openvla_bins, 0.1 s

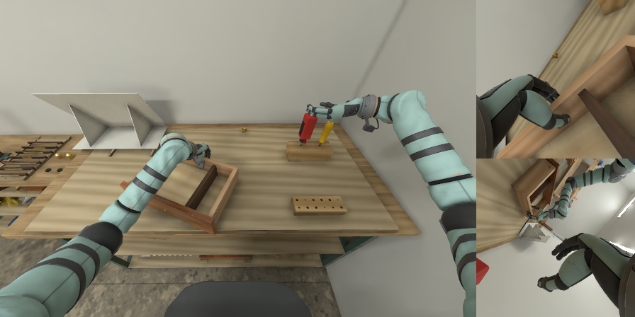R 253 -167 531, -49 -46 74, -87 36 -35, 48, tips 13 9 105, 18 69 105, 4 69 105. L -136 9 680, 3 62 79, -33 75 -57, 31, tips 13 -18 104, 17 -61 105, 3 -61 105. Base. Head 0 42. Camera 586, 0 -69 -72

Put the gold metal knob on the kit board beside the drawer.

128 128 128 128 128 128 152 128 128 128 128 128 128 128 128 128 126 115 122 130 127 127 122 128 130 128 128 126 128 128 126 128 128 128 128 128 128
